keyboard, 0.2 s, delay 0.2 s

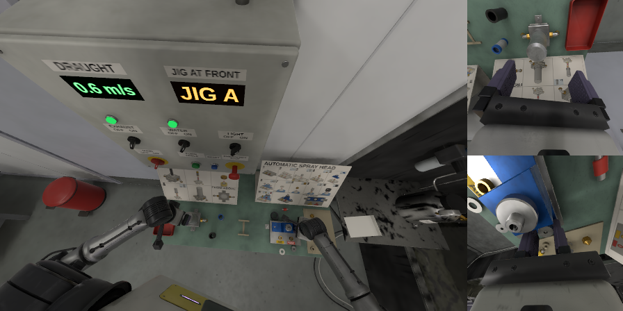R 332 889 10, 0 100 0, 28 0 96, 27. L -239 694 56, 0 100 0, -95 0 32, 94. Base. Camera 939, 0 90 44, 100 0 0

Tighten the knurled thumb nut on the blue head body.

R> w1 q23
